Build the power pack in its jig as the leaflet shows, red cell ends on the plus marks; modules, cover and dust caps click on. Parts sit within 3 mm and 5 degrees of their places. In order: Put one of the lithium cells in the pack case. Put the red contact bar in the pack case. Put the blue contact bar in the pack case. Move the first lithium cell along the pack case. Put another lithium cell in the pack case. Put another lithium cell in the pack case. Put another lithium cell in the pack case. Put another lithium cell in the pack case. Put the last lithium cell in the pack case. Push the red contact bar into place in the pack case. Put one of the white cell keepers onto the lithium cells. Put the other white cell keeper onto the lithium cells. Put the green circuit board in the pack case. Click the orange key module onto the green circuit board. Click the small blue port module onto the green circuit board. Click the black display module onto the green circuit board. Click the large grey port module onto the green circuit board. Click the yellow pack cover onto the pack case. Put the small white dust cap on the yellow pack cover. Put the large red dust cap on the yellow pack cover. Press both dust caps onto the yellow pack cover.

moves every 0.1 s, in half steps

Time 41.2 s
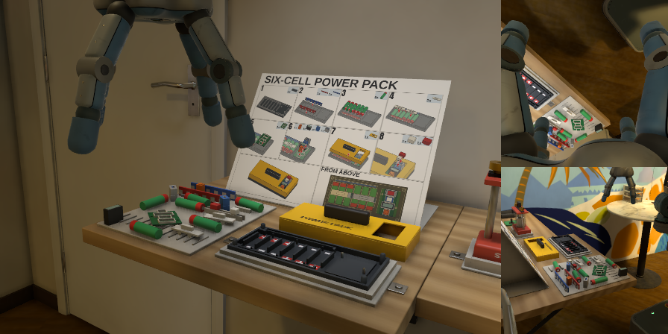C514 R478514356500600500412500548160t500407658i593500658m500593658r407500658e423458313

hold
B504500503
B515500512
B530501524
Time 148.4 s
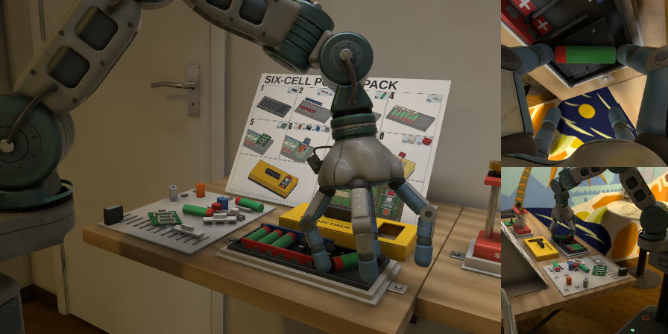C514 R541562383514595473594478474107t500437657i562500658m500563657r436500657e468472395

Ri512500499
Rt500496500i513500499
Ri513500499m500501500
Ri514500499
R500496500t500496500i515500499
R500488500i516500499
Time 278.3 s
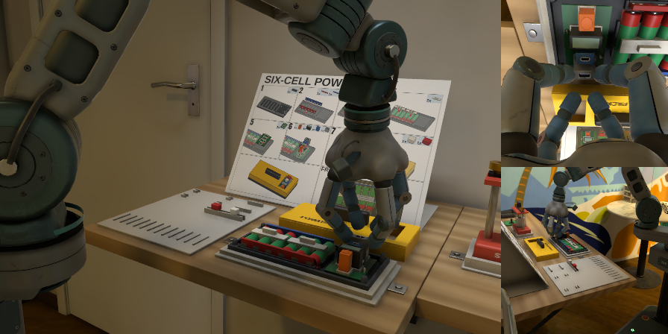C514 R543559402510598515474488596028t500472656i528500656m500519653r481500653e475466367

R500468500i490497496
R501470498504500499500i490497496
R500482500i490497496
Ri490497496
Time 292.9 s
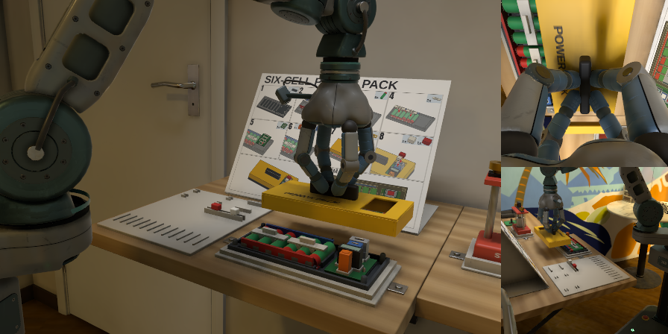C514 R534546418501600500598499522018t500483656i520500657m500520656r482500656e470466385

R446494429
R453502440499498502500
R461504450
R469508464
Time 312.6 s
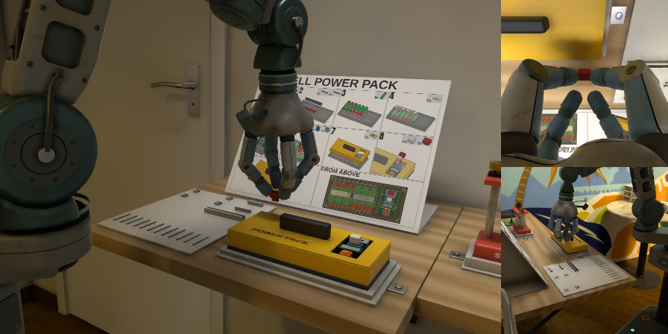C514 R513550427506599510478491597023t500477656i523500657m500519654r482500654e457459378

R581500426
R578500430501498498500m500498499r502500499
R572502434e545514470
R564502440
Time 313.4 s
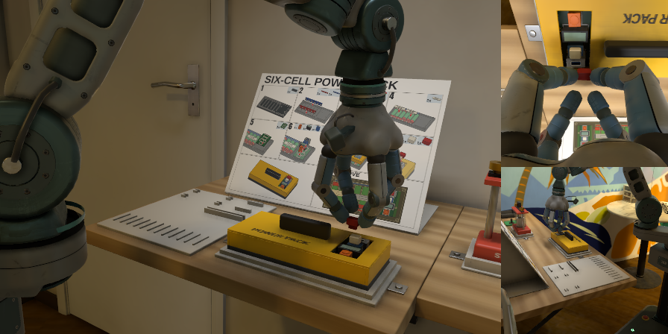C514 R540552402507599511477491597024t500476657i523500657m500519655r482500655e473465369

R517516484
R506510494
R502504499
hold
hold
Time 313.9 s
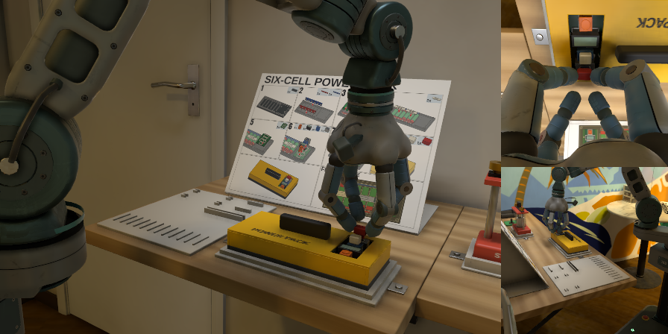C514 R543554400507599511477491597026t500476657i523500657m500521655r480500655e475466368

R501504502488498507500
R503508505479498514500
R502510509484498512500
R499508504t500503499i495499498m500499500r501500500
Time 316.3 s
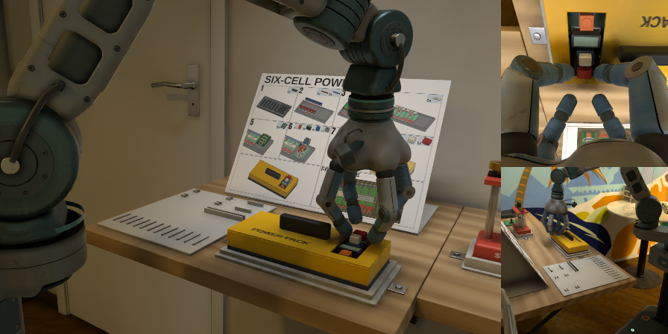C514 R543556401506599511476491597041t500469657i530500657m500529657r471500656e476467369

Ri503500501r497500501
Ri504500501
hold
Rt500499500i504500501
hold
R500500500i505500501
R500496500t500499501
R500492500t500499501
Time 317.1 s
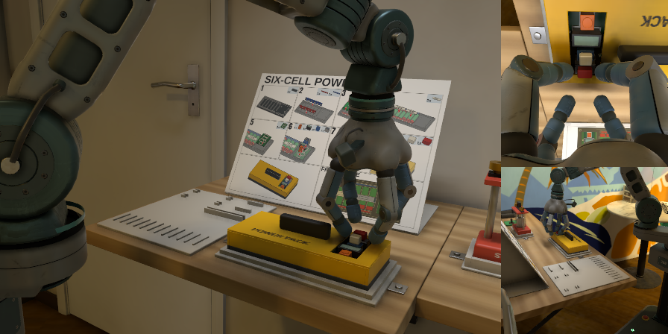C514 R543556401506599510476491597045t500468657i531500657m500532657r468500657e476467369

R498486499i504500501
R497484497498502499500t500507499i496500500m500495500r506500500
R487486479489504507500t500514499i488500500m500489500r512500500
R478490464479508513500t500513499i487500499m500489500r512500500
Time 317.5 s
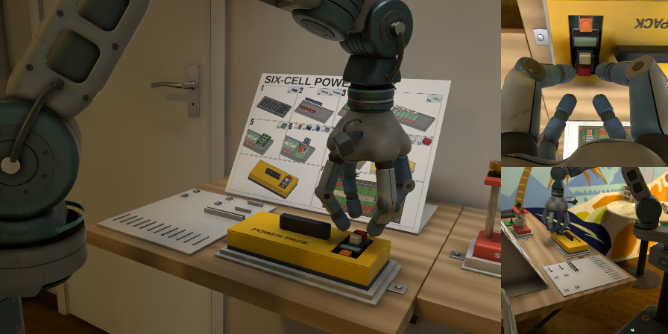C514 R542553399505600507477494597033t500474657i530500658m500527657r473500658e475466369

R482496471484506510500t500511500i487500500m500489500r512500500
R492500491493502504500t500504500i489500500m500495500r505500500
Rt500504500i495500500m500495500r505500500
Rt500501500i498500499m500499500r502500499
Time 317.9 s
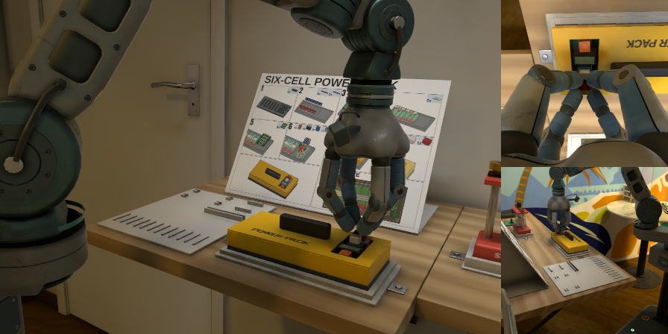C514 R540553395500600500480500598014t500484657i516500658m500518657r484500658e475466370

Rt500506497i492500495m500491496r510500495
Rt500504500i495500500m500496500r505500500
Rt500503501i498500501m500497501r502500501
Rt500502502i499500502m500498502r502500502
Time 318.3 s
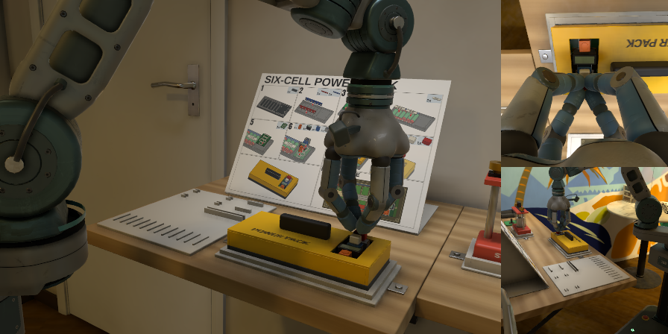C514 R540553395500600500480500598006t500488658i513500657m500513657r488500657e475466371

Rt500505500i496500500m500496500r504500500
Rt500507499i495500500m500494500r506500500
Ri494500499m500493499r506500499
R501502498t500505498i496500498m500496498r505500498
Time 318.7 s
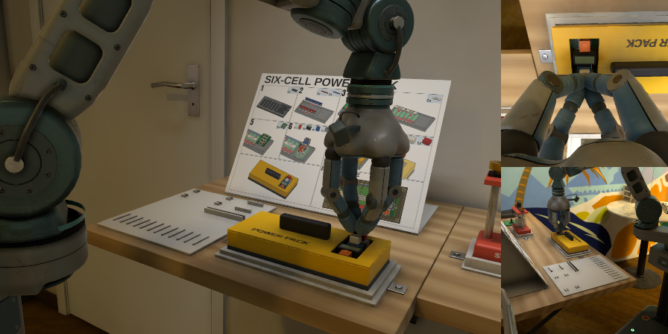C514 R540553395500600500480500598003t500489659i512500659m500512659r489500659e475466371

R500510500t500508496i492500496m500492495r509500495
R498518499
R498524499m500492496
R498530499t500517490i477500487m500477487r523500486
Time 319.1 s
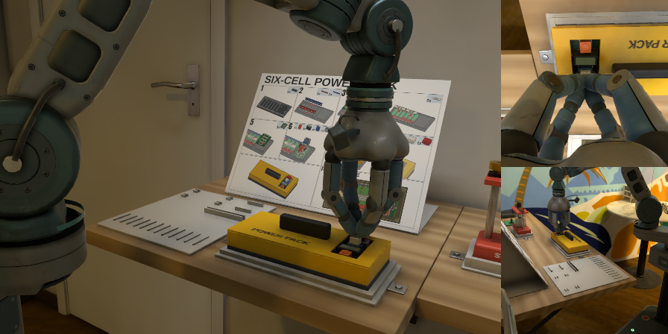C514 R540554395501600500480500598002t500490659i511500658m500511658r490500659e475466370

Rt500527482i464500473m500464473r537500472
Rt500532477i458500464m500458464r544500463
R499514504
R499500504t500530478i459500465m500460465r542500464
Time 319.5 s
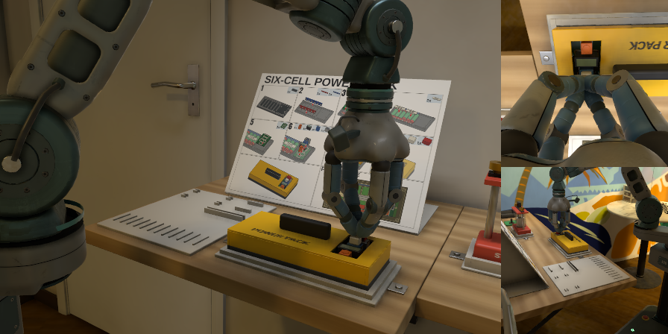C514 R540554394501600500480500598000t500492658i509500657m500509657r491500658e475466371

R499486504t500522484i468500476m500469476r532500475
R498474501t500507494i488500491m500488491r513500491
R498466499t500489499i510500499m500510499r490500499
R500468500t500495500i505500500m500505500r495500500
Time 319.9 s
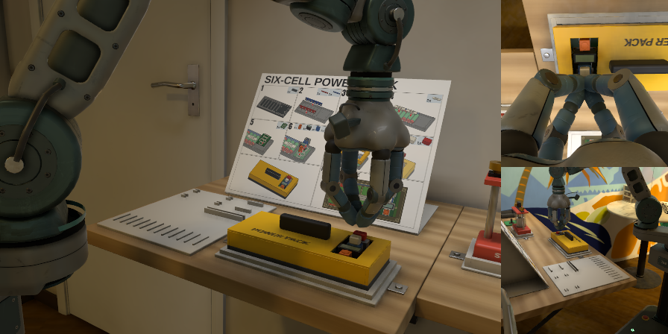C514 R539550395500600500480500598004t500489657i511500657m500511657r489500657e474466370

R502474501t500485501i515500501m500515501r485500500
R500482500
hold
hold
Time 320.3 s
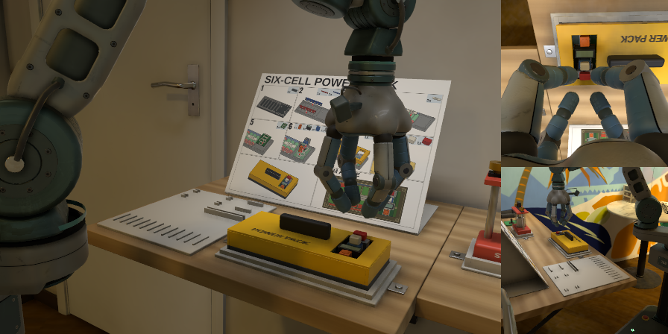C514 R539546395500600500480500598031t500474658i525500658m500525658r475500657e473465370

R500500500
hold
R500496500
R500480500
R500458500t500494500i506500500m500506500r494500500
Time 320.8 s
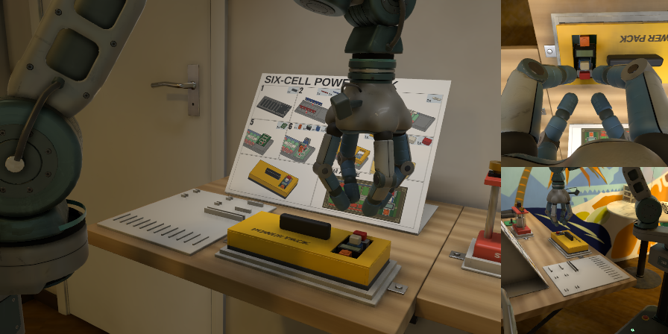C514 R540544395500600500480500598033t500474658i526500658m500526658r474500657e473465370

R500436500t500485500i515500500m500515500r485500500
R500420500r486500500
R500418500
R500424500
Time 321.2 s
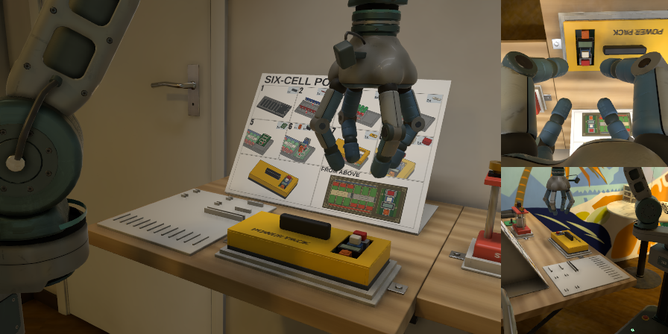C514 R540528395501600500480500598061t500459658i540500658m500540658r460500657e471464370

R500438500
R500454500
R500474500
hold
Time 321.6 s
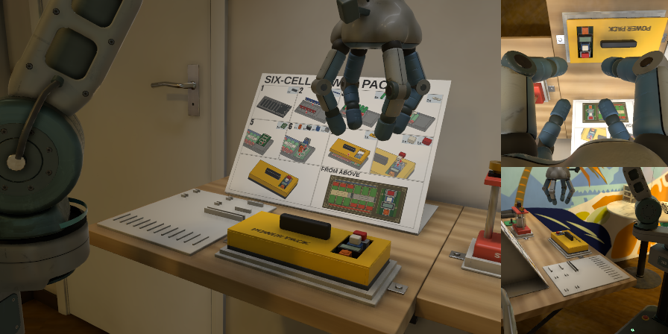C514 R540518395501600500480500598063t500459658i541500658m500541658r459500657e472464371

hold
hold
hold
hold
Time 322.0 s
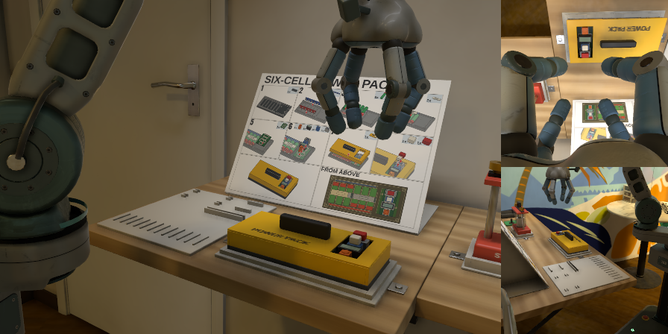C514 R540518395500600500480500598063t500459658i541500658m500541658r459500657e472465371

hold
hold
hold
hold
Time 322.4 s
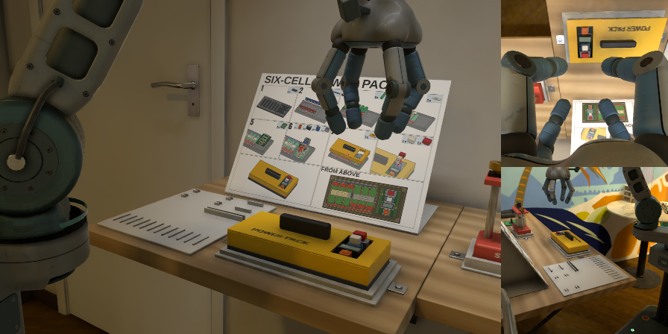C514 R540518395500600500480500598063t500459658i541500658m500541658r459500657e472465371

done
